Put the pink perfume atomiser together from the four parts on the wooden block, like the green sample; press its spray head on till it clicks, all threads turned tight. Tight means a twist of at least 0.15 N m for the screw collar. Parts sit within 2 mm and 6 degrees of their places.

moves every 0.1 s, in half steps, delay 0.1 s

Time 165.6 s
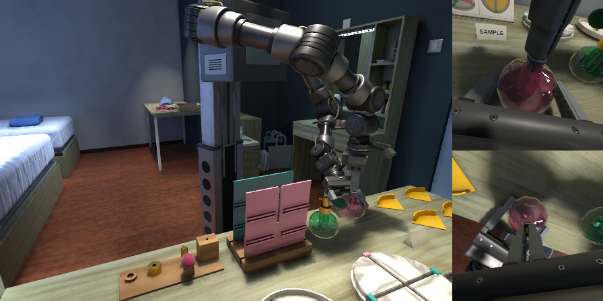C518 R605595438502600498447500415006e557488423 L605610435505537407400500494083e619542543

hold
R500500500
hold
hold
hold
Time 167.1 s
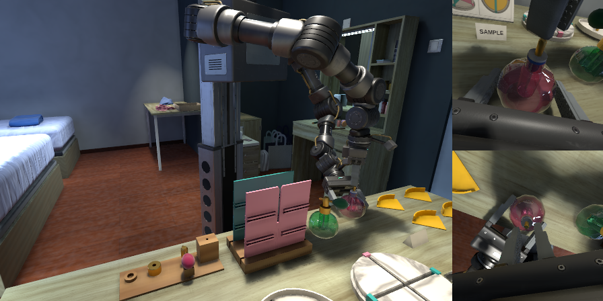C518 R604587437502600498447500415024e556483418 L605610435505537407400500494083e619542542

R410442462502494501505
R402446459502494501500
R400448458501494503505e426450428
R402448459501494503500e425448436
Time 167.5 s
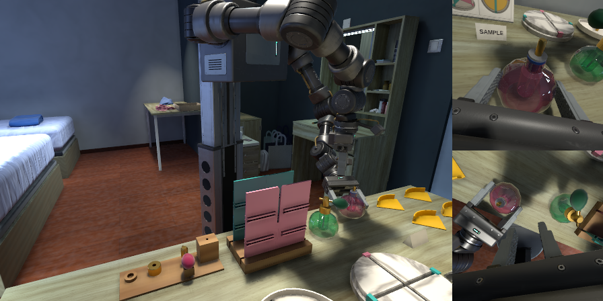C518 R587574430503600498450500413034e544472401 L605610435505537407400500494083e619542543

R402448459501494503506e419448440 Le503500499
R400450458501494503500
R399452456501494503500
R398456455499494502500
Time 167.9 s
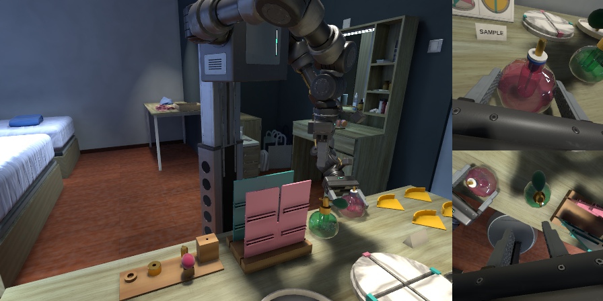C518 R568564422502600499454500411045e528462389 L605610435505537407400500494083e619542542

R393466455499494502500
R393478455502494501500e387476464
R393488455502494501500
R391496454501494503500
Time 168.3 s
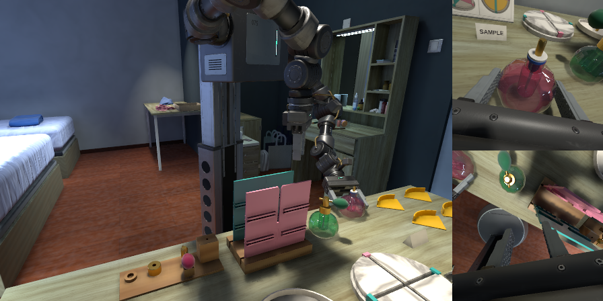C518 R544556412502600499458500409045e500455379 L605610435505537407400500494083e619542542

R389498454501492503500
R391500454501492503500e359516491
R391504454500494500500e354520502
R389506454499494502500e354522512
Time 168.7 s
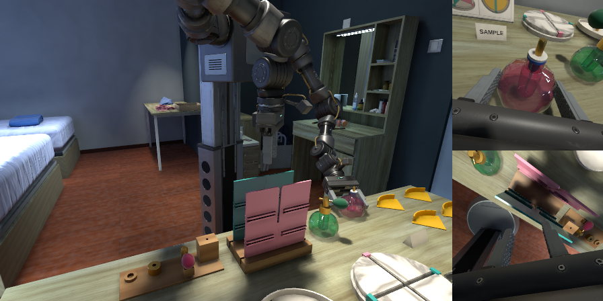C518 R526556404502600500462500407045e480456377 L605610435505537407400500494083e619542542

R392508452499494502500e363512523
R394518453499494502500e369522532
R399530456500494500500e377532539 Le500502500
R404552460500494500500
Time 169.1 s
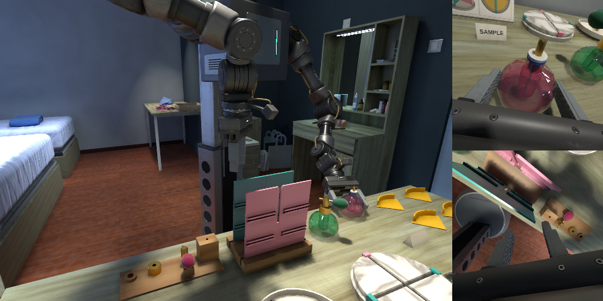C518 R504558394501600499466500406045e452460381 L605610435505537407400500494083e619542542

R414566462500496500500
R419578466499496502500
R423580467499494502500
R423582467
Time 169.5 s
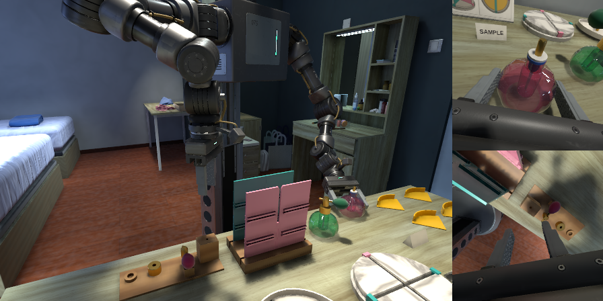C518 R486570387501600500469500405045e435467388 L605610435505537407400500494083e619542543

R423582467500496500500
R424582468500496500500e480530516
R424582468498494499500e492534510
R426580469
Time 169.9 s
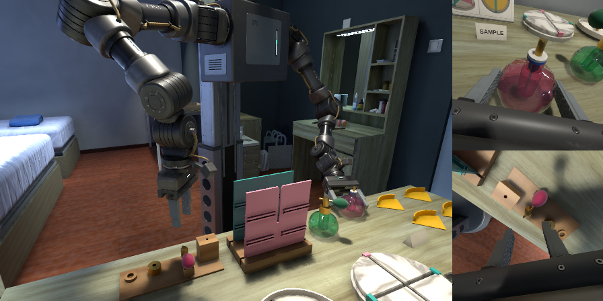C518 R469589379500600500473500404045e430474391 L605610435505537407400500494083e619542543

R429580468498496499500
R447570478500496500500
R469558487
R489534495
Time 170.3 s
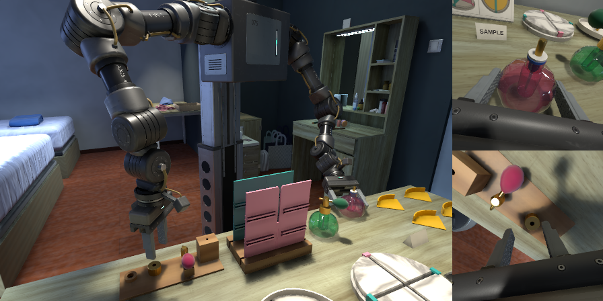C518 R457603374500600500475500403045e432478391 L605610435505537407400500494083e619542543

hold
hold
hold
hold
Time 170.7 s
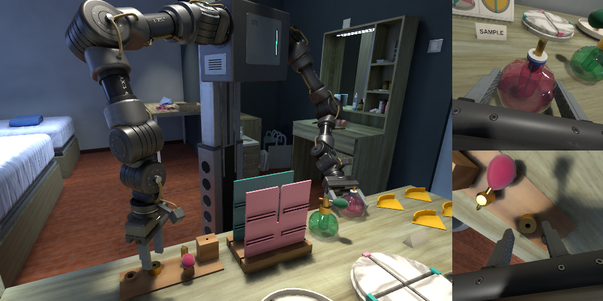C518 R455608373500600500476500403045e434481390 L605610435505537407400500494083e619542543

R500518500
R500536500
R500538500
R500526500
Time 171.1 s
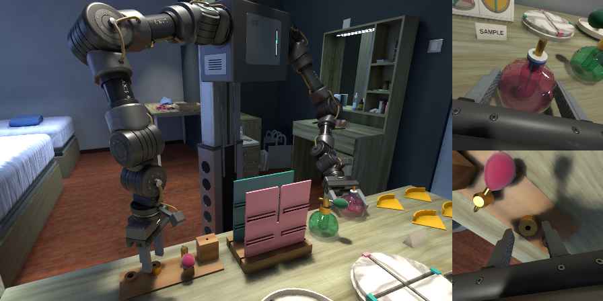C518 R455612374500600500476500403045e437485389 L605610435505537407400500494083e619542543

R500512500
R500504500
hold
R500500500500500500477
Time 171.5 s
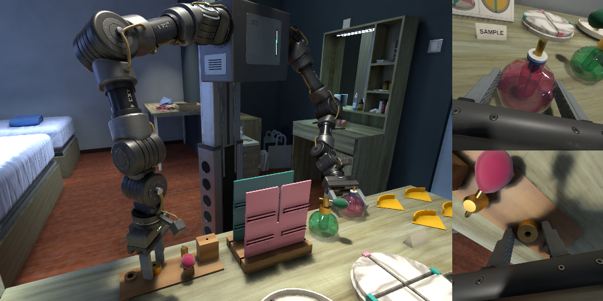C518 R455614373500600500476500403045e438486389 L605610435505537407400500494083e619542543

hold
hold
hold
hold
hold
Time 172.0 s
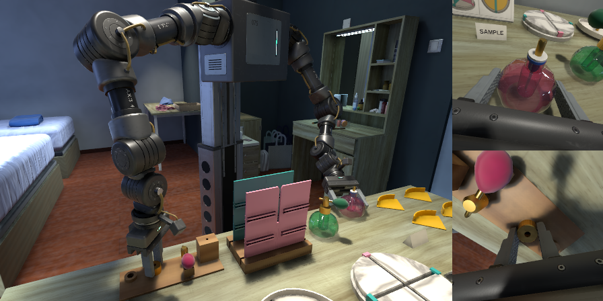C518 R455614373500600500476500403030e438486389 L605610435505537407400500494083e619542543

hold
R500500500500500500490
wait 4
R502470501
R506440502500498500500
R522418509500492500500
R543414520500484500500
